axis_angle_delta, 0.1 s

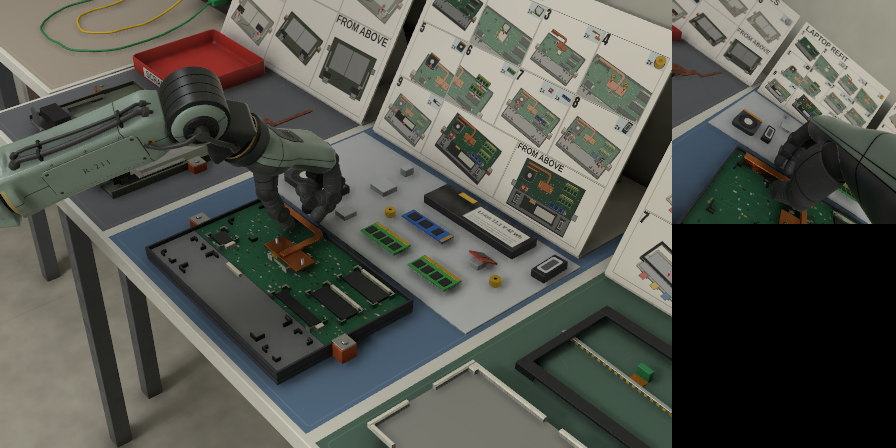R 580 39 34, 8 5 -100, 95 31 9, 21, tips 19 36 149, 31 76 150, 8 76 150, -13 49 80. Base. Camera 351 -1024 790, 21 79 -58, 96 -27 -3

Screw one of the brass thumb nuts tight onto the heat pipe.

position: 0.2 0.0 0.9; gripper: 2.1; thumb: 0.0 0.0 0.0; index: -0.1 0.0 0.0; middle: 0.0 0.1 0.0; ring: 0.0 0.0 -0.1
base: 0.0 0.0 0.0
